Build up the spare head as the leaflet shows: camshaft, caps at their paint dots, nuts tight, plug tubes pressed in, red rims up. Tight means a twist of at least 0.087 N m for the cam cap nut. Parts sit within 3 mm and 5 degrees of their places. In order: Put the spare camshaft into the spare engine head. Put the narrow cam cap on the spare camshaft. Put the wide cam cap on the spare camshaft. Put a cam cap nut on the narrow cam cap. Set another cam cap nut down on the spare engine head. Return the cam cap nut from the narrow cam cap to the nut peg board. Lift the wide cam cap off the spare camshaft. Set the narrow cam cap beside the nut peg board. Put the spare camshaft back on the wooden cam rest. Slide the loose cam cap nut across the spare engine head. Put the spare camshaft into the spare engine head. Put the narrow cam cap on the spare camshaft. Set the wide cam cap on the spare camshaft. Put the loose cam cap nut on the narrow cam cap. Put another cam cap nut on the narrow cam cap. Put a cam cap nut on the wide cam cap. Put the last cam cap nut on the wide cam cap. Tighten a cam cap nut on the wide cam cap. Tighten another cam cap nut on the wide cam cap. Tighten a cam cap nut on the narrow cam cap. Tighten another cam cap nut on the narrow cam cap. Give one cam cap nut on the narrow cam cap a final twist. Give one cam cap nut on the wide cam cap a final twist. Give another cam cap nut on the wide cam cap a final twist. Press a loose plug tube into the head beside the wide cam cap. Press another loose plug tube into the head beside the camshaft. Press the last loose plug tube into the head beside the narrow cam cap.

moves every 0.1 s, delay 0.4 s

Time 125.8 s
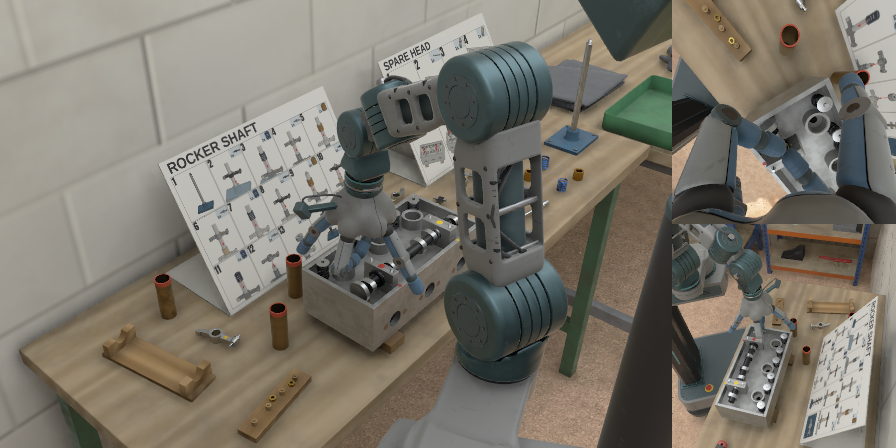C534 R499687488495600504530497595002t500489627i600500655m500510627r391500650e540583437

R466513456499473498500
R467519458499474498500
R468526460499475498500e468505506
R471532464499477499500
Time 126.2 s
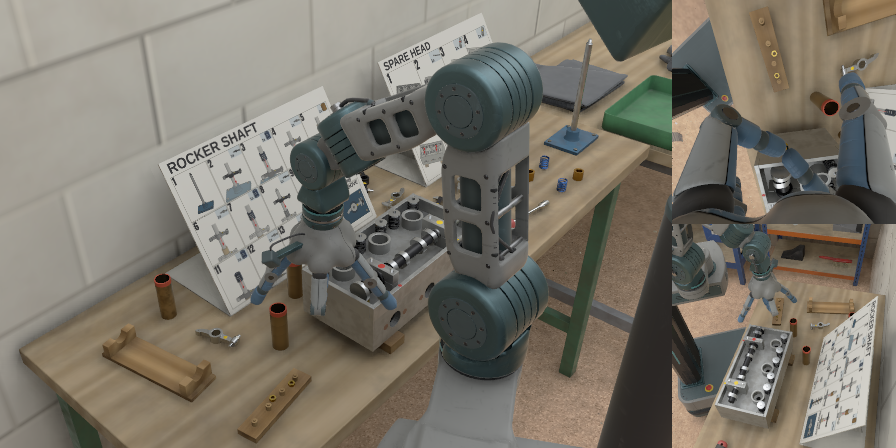C534 R487690471496600503494497600002t500489627i600500655m500510627r391500650e535582434

R476537468499480499500
R483540479499487500500
R491540490499494501500
R499532498499498501500
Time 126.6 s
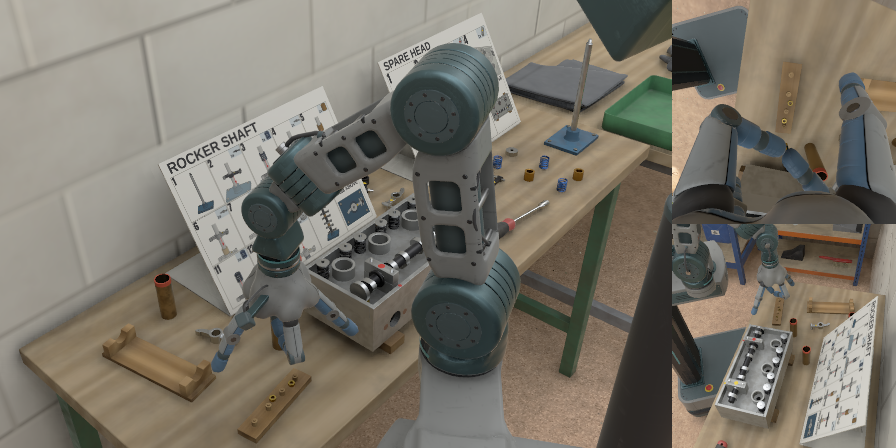C534 R474699453499600501457499590002t500489627i600500655m500510627r391500650e521584435

R501522501
R500511501
hold
hold
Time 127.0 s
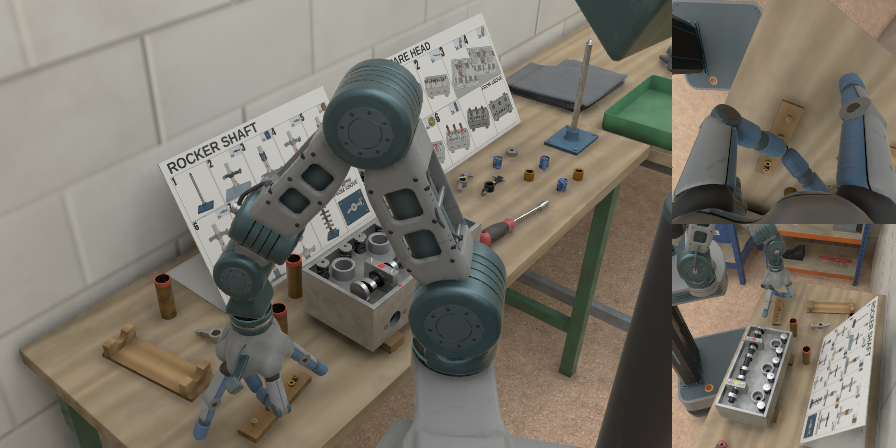C534 R468716445500600500442500582002t500489627i600500655m500510627r391500650e504590437

hold
R500502500t500502499m500497497
R500504500i501500499r499500499
R500506500i502500499m500497498r498500499
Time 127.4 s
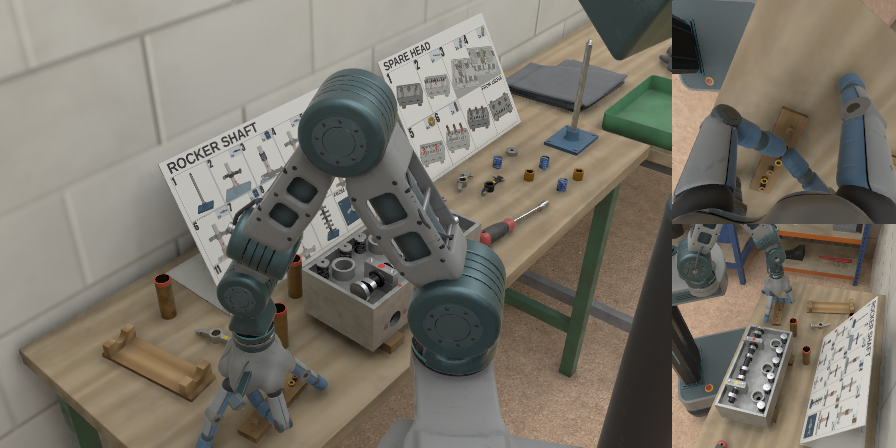C534 R468720445500600500442500582002t500489627i600500655m500510627r391500650e502591438

R500506500r498500498
R500505500501500500500t500501499i502500499r498500498
R501506500i502500499r498500498
R500507500i502500499m500498498r498500498
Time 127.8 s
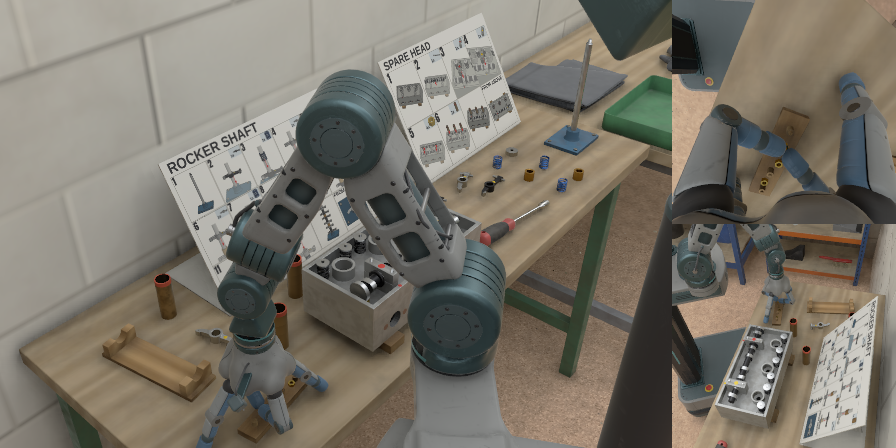C534 R468722445499600499442500582002t500489627i602500654m500510627r390500650e500592438

R500508500i501500499r499500499
R500499500500500499500i501500499r504500503
Rt500502499r507500504
Ri499500501r505500503
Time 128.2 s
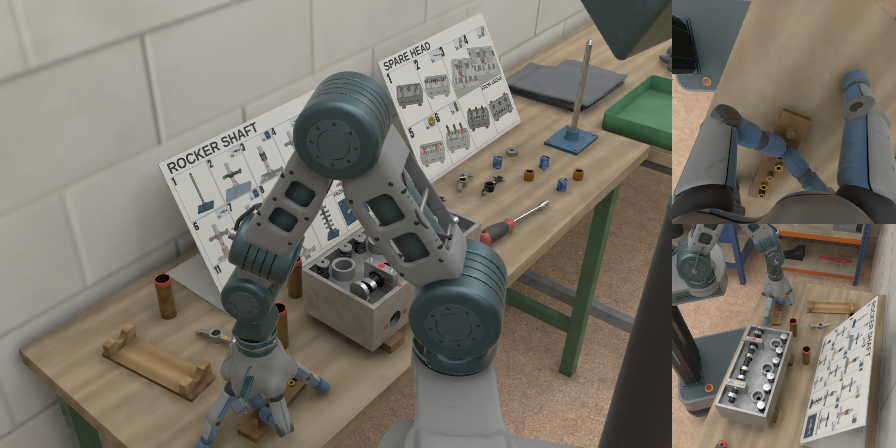C534 R468723446498600500442499582002t500489627i606500652m500510627r387500647e500593439

hold
Rm500497498r505500503
Ri500500499
R500501499501500499500t500501499i502500499m500498498r503500502
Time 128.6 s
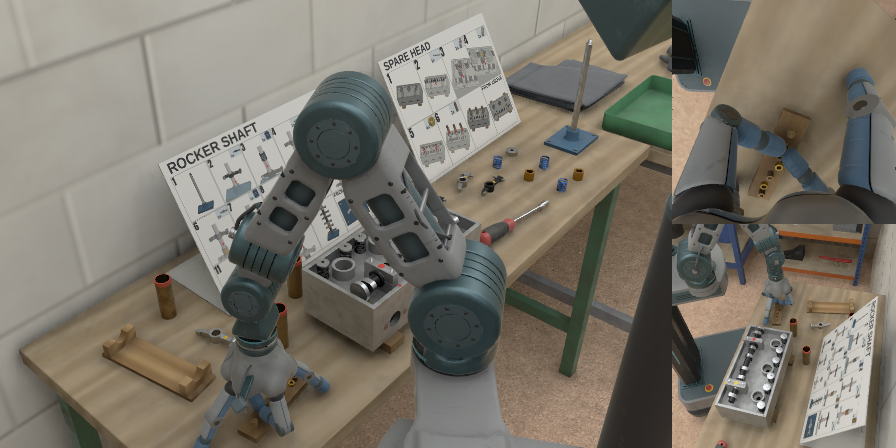C534 R468722446499600500442500582002t500489627i607500651m500510627r389500648e500593438

R499502499r501500501
R500503500i502500499r499500500
R500503500i504500497r498500499
R501504500500501499500i506500495r498500499
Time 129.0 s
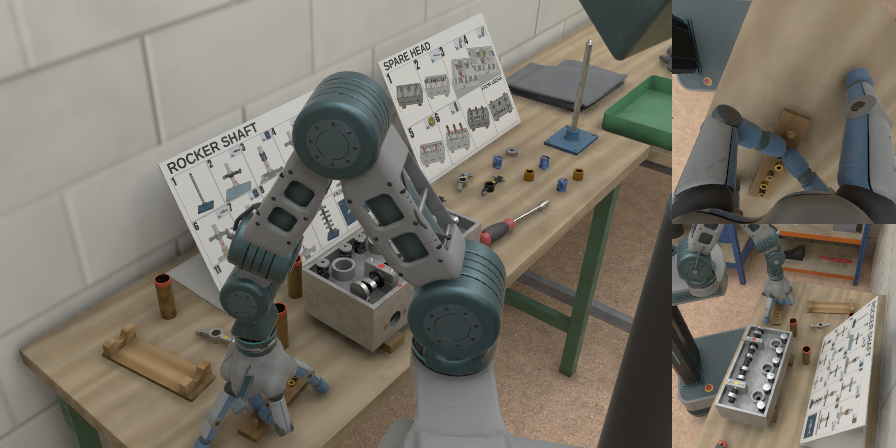C534 R468722446499600500443500582002t500490627i608500651m500510628r391500649e500593438

R500504500i504500497r498500498
R500504501i500500499m500499499r498500498
Ri499500501r498500498
R501504500r499500499
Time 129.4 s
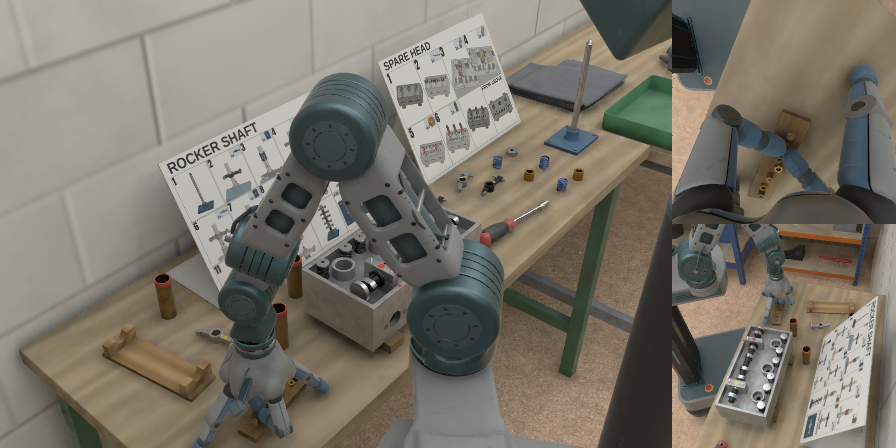C534 R468723445500600500443500582002t500490627i613500647m500510627r388500648e499593438

R501504500
R500504500i498500501
Ri499500500r501500501
hold
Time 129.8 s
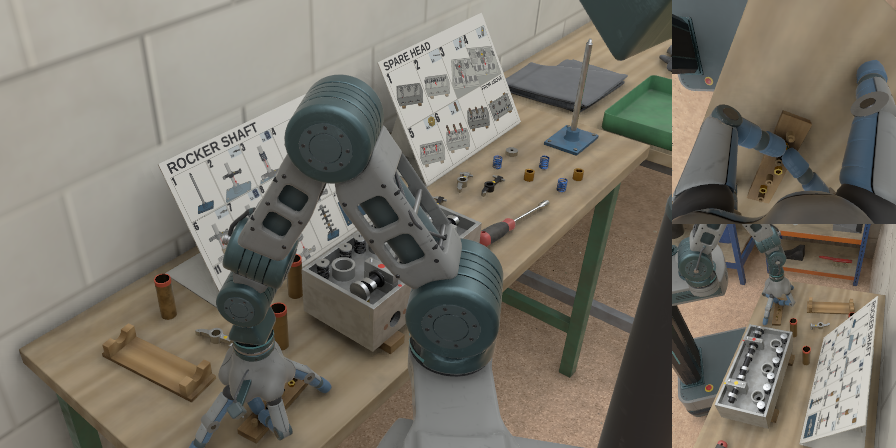C534 R468724445500600500443500582002t500490627i617500644m500511628r384500645e498593438

Ri498500501
hold
R500500500500500500500
Ri499500501
